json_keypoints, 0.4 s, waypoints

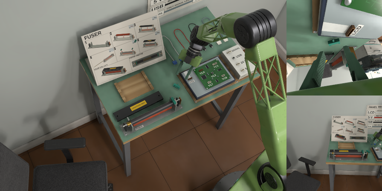R 747 -75 57, -14 63 -76, -98 -22 0, 45. Camera 245 760 1680, 31 -33 -89, -70 -71 2
{"arm": {"points": [763.6, -150.6, 148.9, 778.1, -67.9, 57.3, 715.0, -82.2, 57.2]}}

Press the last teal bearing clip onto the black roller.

{"arm": {"points": [762.1, -134.5, 130.7, 775.2, -51.7, 38.9, 712.4, -67.0, 38.9]}}
